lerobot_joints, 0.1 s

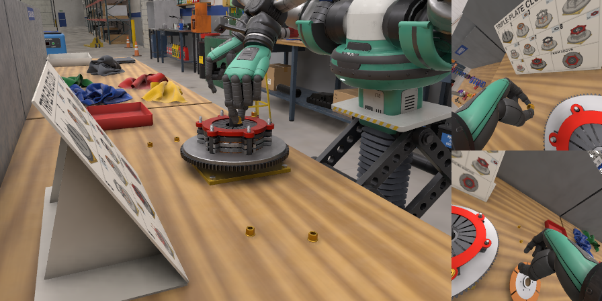R joints 132 58 -118 139 67 -84 101, 415 -170 159, -1 0 -100, 94 -33 -1, 13, tips 15 27 125, 15 66 125, 7 44 75, -10 40 67, -22 39 60. L joints 132 33 -121 115 78 -84 118, 495 132 156, -1 -1 -100, -77 -64 1, 1, tips 16 -35 124, 16 -58 125, 7 -45 63, -10 -43 56, -22 -42 51. Torso joints 229. Base. Camera 796 820 342, -35 -88 -32, -93 37 -1
{"right_j1.pos": 132.3, "right_j2.pos": 57.8, "right_j3.pos": -117.7, "right_j4.pos": 139.1, "right_j5.pos": 66.6, "right_j6.pos": -83.9, "right_j7.pos": 100.8, "right_grip.pos": 13, "right_thumb_x.pos": 15.1, "right_thumb_y.pos": 27.3, "right_thumb_z.pos": 124.5, "right_index_x.pos": 15.4, "right_index_y.pos": 66.5, "right_index_z.pos": 125.4, "right_middle_x.pos": 6.5, "right_middle_y.pos": 43.6, "right_middle_z.pos": 74.7, "right_ring_x.pos": -9.8, "right_ring_y.pos": 39.9, "right_ring_z.pos": 66.5, "right_little_x.pos": -21.6, "right_little_y.pos": 38.9, "right_little_z.pos": 60.0, "left_j1.pos": 132.2, "left_j2.pos": 33.4, "left_j3.pos": -121.4, "left_j4.pos": 115.0, "left_j5.pos": 77.8, "left_j6.pos": -84.3, "left_j7.pos": 117.9, "left_grip.pos": 1, "left_thumb_x.pos": 15.5, "left_thumb_y.pos": -35.3, "left_thumb_z.pos": 124.3, "left_index_x.pos": 16.1, "left_index_y.pos": -58.1, "left_index_z.pos": 125.1, "left_middle_x.pos": 6.9, "left_middle_y.pos": -44.6, "left_middle_z.pos": 63.0, "left_ring_x.pos": -9.8, "left_ring_y.pos": -43.3, "left_ring_z.pos": 55.7, "left_little_x.pos": -22.2, "left_little_y.pos": -42.1, "left_little_z.pos": 50.7, "t1.pos": 229.1, "forward.pos": 0.0, "left.pos": 0.0, "turn_left.pos": 0.0}

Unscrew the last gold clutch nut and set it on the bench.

{"right_j1.pos": 130.2, "right_j2.pos": 44.9, "right_j3.pos": -113.2, "right_j4.pos": 137.4, "right_j5.pos": 71.7, "right_j6.pos": -88.6, "right_j7.pos": 114.4, "right_grip.pos": 13, "right_thumb_x.pos": 15.2, "right_thumb_y.pos": 27.2, "right_thumb_z.pos": 124.5, "right_index_x.pos": 15.3, "right_index_y.pos": 66.7, "right_index_z.pos": 125.4, "right_middle_x.pos": 5.7, "right_middle_y.pos": 44.0, "right_middle_z.pos": 74.2, "right_ring_x.pos": -10.7, "right_ring_y.pos": 40.0, "right_ring_z.pos": 66.0, "right_little_x.pos": -21.3, "right_little_y.pos": 38.9, "right_little_z.pos": 60.4, "left_j1.pos": 134.7, "left_j2.pos": 48.8, "left_j3.pos": -124.1, "left_j4.pos": 124.4, "left_j5.pos": 68.6, "left_j6.pos": -71.9, "left_j7.pos": 95.1, "left_grip.pos": 0, "left_thumb_x.pos": 17.2, "left_thumb_y.pos": -48.7, "left_thumb_z.pos": 120.0, "left_index_x.pos": 18.0, "left_index_y.pos": -45.9, "left_index_z.pos": 120.9, "left_middle_x.pos": 6.8, "left_middle_y.pos": -44.6, "left_middle_z.pos": 63.0, "left_ring_x.pos": -9.9, "left_ring_y.pos": -43.5, "left_ring_z.pos": 55.6, "left_little_x.pos": -21.9, "left_little_y.pos": -42.1, "left_little_z.pos": 50.6, "t1.pos": 229.1, "forward.pos": 0.1, "left.pos": 0.0, "turn_left.pos": 0.0}
